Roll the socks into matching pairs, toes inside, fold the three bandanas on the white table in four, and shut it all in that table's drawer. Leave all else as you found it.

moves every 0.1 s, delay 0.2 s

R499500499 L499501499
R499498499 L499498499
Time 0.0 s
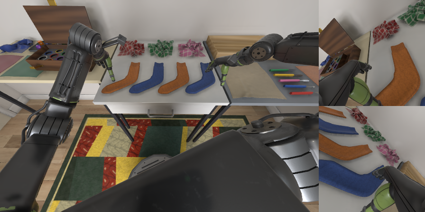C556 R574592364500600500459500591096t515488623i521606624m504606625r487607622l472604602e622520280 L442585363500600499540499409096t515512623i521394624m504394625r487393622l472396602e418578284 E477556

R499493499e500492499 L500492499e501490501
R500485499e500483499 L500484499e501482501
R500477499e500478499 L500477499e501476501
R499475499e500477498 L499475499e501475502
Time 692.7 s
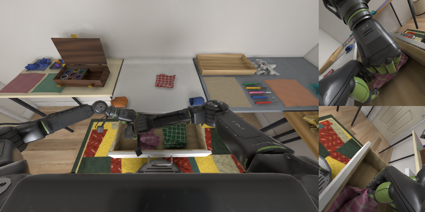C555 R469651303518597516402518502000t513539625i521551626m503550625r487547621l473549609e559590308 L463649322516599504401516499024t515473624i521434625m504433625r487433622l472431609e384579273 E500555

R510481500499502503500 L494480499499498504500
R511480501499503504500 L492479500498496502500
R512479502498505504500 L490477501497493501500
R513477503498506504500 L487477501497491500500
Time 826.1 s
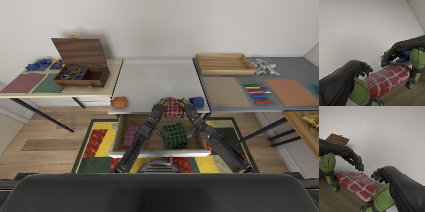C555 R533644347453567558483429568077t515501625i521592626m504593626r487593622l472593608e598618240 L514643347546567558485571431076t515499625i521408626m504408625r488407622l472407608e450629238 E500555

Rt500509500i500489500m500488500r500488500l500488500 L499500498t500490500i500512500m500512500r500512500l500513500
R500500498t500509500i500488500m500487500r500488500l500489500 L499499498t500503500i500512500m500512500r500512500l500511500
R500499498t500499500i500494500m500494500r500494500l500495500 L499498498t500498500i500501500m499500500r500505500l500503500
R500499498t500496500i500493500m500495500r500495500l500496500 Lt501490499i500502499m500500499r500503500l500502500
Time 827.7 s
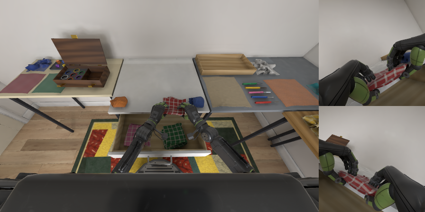C555 R534641344453567558483429568020t515527624i521561624m504562625r487559622l472561609e598617236 L513641344547566559484571432026t516476624i521435625m504434625r488437622l472435609e448628235 E500555

R499500498 L499500499l501493500
R500500498r500499500 L499500499t499500501
R500500499t500499501i500499501r500499500l500499500 Lm500499500
L499501499
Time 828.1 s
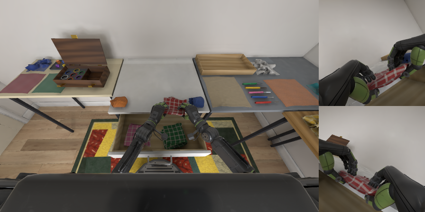C555 R534641344453567558483429568018t515527624i521560624m504560625r487556622l473558609e598617235 L513640344547566559484571432025t515474625i521434626m504434625r488434622l472433609e448628234 E500555

Rr500498500l500499500
R499501500t500501500i500498500m500498501r500497500l500498500
Rl500497500
hold
Rt500502500i500498500m500498500r500498499l500498500
Rt500504499i500497499m500498499 Lt500493500i500506500m500505500r500505500l500505500
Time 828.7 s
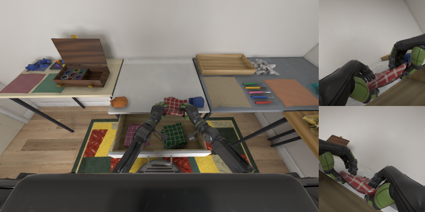C555 R534640343453567558483429568016t515527624i521558625m504558626r487553622l473555609e598617235 L513640343547566559484571432026t515474625i521433626m504433625r488432622l473430609e448628234 E500555

R499501498t500508498i500495499m500497499l500499500 L500501499
R499501497t500512497i500494498m500496499r501498500l500499500 L500500498500499500500t500498500i500507500m500505500r500505500l500505500
R500501496t501511497m500496499 L500498498t500500499i500507500m500506500r500505500l500505500
R500500496i500496499r500498500l500499500 L499497499i500507500m500505500r500505500l500505500
R500500497t501507498i500496499m500497499r500497500l500498500 L498497500i500507500m500506500r500505500l500505500
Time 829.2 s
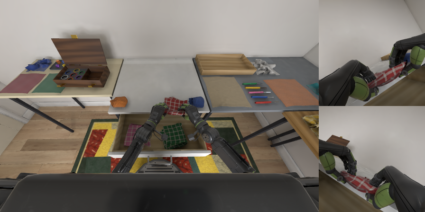C555 R534640343453567558483429568005t515534623i521553624m504555625r487552622l473553609e598617234 L513640343546566559484571432016t515470625i521439626m504437626r488437622l473435609e449628233 E500555

R500500497i500495499 L498498500i500507499m500506500r500505500l500505500
R500500496t501508498i500495498m500497499l500498500 Li500507499m500506500r500505500l500505500
R499501496i499494498r500498499 Li500506498m500506499r500505500l500505500
R499501497t501509497i499493498m501496499r500498499l500498500 Li500504499m500506499r500505500l500505500
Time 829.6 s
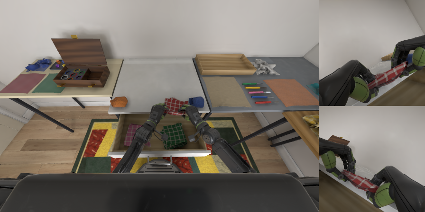C555 R535640341453567558483429568000t516537622i521552624m504552624r487550622l473551609e598617233 L513639342546566559485571432010t515471624i521447626m504444626r488443622l473441609e449628233 E500555

R500501498t501510497 L499502501m500505499r500505500l500505500
Rr500498500 Lt501494499m500500499r500506500l500506500
R500502499t501511497i500492497m500496499 L499502500t501486497i499505498m500501499l500504500
Rt501512496 Lt502481495i499508497m500503499
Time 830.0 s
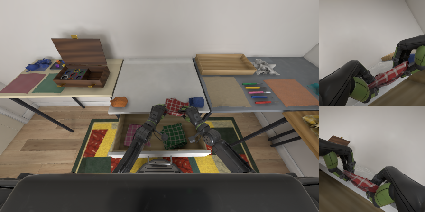C555 R535639340453567558483429568000t516537623i521552625m504551625r487548622l473549609e599616231 L513639342546566559485571432003t515471624i521453625m504452625r488449622l472447609e449628233 E500555

R499502500t501513496i499491497m500496498 Lm500504499
Rt501514495m500495498 Lt502483494i499509496
Ri499490497 Li499510496m501504498
Rt501515495m500495498 Lt502482494
Ri499490496
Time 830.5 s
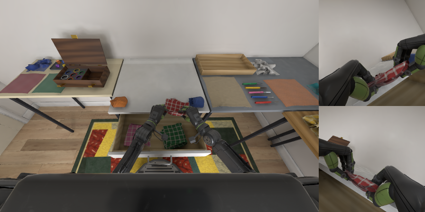C555 R535640340453566558483429568000t516537623i521551625m504551625r487548622l473549609e599616231 L513639342546566559485571432000t515466624i521453624m504452625r488453622l472451609e449628233 E500555

Rt501516495m501494498 Lm500504498
Ri498490496
Lm500505498
R499500501t501517494m500494497 L499500500
R499496502i500489496 L499497501499501500500
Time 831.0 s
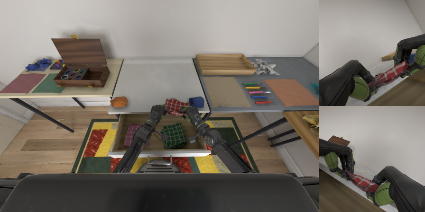C555 R535640340453567558483429568000t516536624i520551626m504550626r487548622l473549609e599616231 L513639342546566559485571432000t515466624i521453625m504452625r488453622l472451609e449628233 E500555

R499492503498500499500 L499493502498501500500
R498487504497499499500m501494497 L500488503497501501500
R498485504497499499500m501494497 L500486503497501501500
R499484505497499499500t501518494i499489496 L500485503497501501500
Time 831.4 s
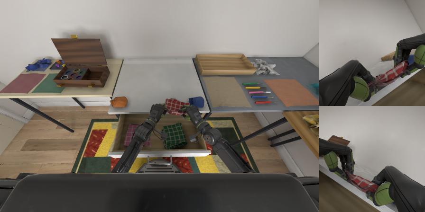C555 R535637340453568556482430569000t516536624i521550626m504550626r487547622l473549609e598617231 L513636343546568557484570430000t515466624i521453625m504453625r488453622l472451609e448628234 E500555

R498485505497499498500 L500486503497501502500
R498487504 L500488503497501502500
R499491502499500499500m500493497 L500491502
R499496501t501519493i498489496
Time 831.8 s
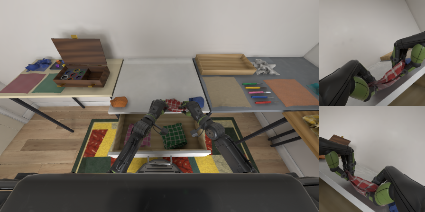C555 R534630342454571552479434572000t516535625i522550625m505550626r487547622l473549609e595618232 L513630344545572553481566428000t515466624i521453625m504453625r488453622l472451609e448629237 E500555

L499499500
hold
hold
hold
R500496503499499499500e496502504 L499496502499500500500
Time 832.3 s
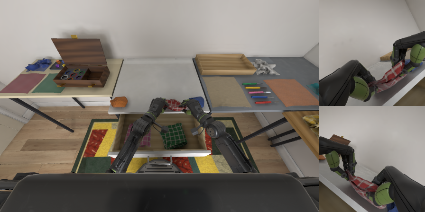C555 R534628343454572552479434573000t515536624i520550626m504549626r487547622l473549609e594619233 L513628344545572553480565427000t515466624i521453625m504453625r488453622l472451609e448629239 E500555

R500491507498499499500e496503510 L500490505498501501500
R499487509497499499500 L500486506497501501500e495499518
R499487508497499499500 L500485505497501501500e490499521
R500485507498499498500 L500483504498501501500e488498523
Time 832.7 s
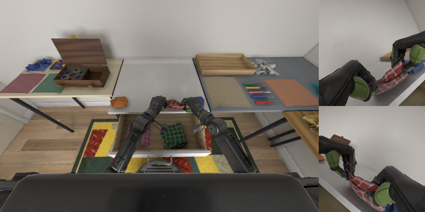C555 R534626345454573550478436574000t515536624i520550626m504549626r487547622l473549609e593620235 L513625346545574551479564426000t515466624i521453625m504453625r488453622l472451609e448628241 E500555

R501484505497498498500 L500483502497502502500e488496525
R501480503496498498500 L500479501496502502500e488494529
R501477500496498498500 L501476500496502502500e487492534
R502476498495497497500 L502475499495503503500e488490536
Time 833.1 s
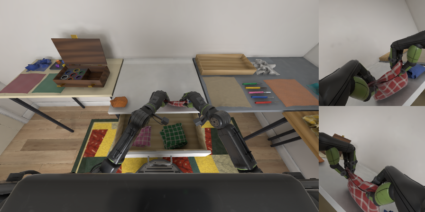C555 R535619347455577546475440576000t515536624i520550626m504549626r487547622l473549609e594620241 L514618347544577546476560424000t515466624i521453625m504453625r488453622l472451609e443628251 E500555

R502478495495497497500 L502478495494503503500e489488535
R502488487496497498500 L503489486496502502500e487491521
R502500477497498499500 L502500477498502501500e486496505
R501506472499498499500 L502505473499502501500e490501492
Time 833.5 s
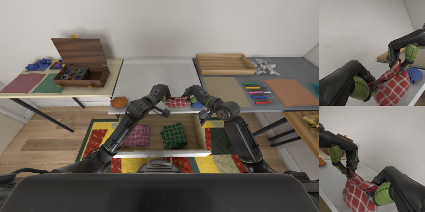C555 R536609345456581539470446579000t515536624i520550626m504549626r487547622l473549609e597617248 L515608345543582539472553420000t515466624i521453625m504453625r488453622l472451609e438624264 E500555

R501509474 L501509473499502500500e495504485
R501515482 L501515481499501500500e496504483
R501520489 L501521489e498504483
R501525494499500500500 L501525494e501505480
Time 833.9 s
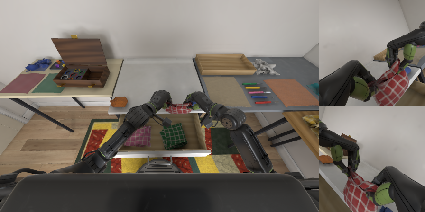C555 R537612335456582536467448579000t515536624i520550626m504549626r487547622l473549609e601615240 L516611335543583537469551420000t515466624i521453625m504453625r488453622l472451609e433624262 E500555

R500527496 L500527497e501505481
R500524498 L499524498
R499521499500499500500 L499521499
R499519500 L499519500500501500500
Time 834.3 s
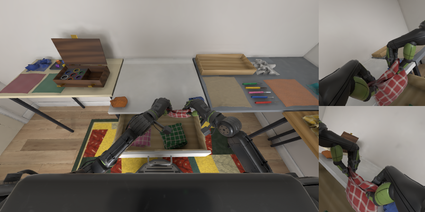C555 R537622332456583536467448579000t515536624i520550626m504549626r487547622l473549609e601615233 L516621332543583536469551420000t515466624i521453625m504453625r488453622l472451609e433626253 E500555

R500518500 L499518500
R499516500500499499500 L499516500500501500500
R500514500 L499514500
R500509500 L499509500
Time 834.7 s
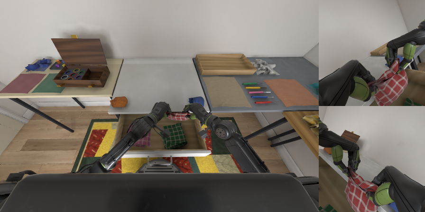C555 R537630332456583535466449579000t515536624i520550626m504549626r487547622l473549609e602614231 L516629332543583536468551420000t515466624i521453625m504453625r488453622l472451609e432626250 E500555

hold
hold
hold
hold
